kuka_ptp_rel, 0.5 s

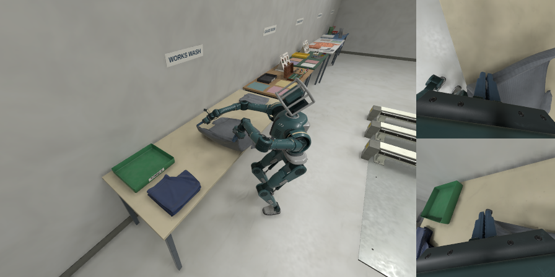R joints 89 29 -92 57 -122 41 -112, 774 -233 169, 81 2 -59, -23 -91 -35, 2. L joints 108 23 -98 107 -95 77 -67, 463 20 175, 36 -8 -93, 41 -88 23, 4. Torso joints 333. Base. Camera 669 1158 1110, 1 -78 -62, -100 0 -2

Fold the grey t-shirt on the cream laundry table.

R: PTP_REL {A1 -4.80, A2 -4.48, A3 -0.29, A4 -7.89, A5 1.44, A6 -3.25, A7 -0.86}
R: GRIP(1.0)
L: PTP_REL {A1 -6.13, A2 -0.05, A3 -3.18, A4 -2.82, A5 -1.62, A6 -2.85, A7 -2.09}
L: GRIP(5.6)
